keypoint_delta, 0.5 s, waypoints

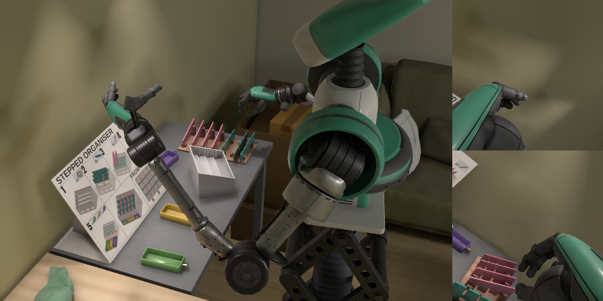R 82 954 1707, -51 84 19, -79 -54 30, 15, tips 15 32 124, 24 62 126, 6 61 125, -10 40 66, -22 39 60. L -211 587 1158, 26 -17 95, 95 -13 -28, 96, tips 15 12 123, 21 -106 124, 4 -106 125, -13 -107 122, -28 -104 102. Base. Camera 1920, 1 55 84, 100 -1 0

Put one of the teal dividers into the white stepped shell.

R520613505504502499497498502t500500500i500501500m500500500r500500500l500500501 L500500500
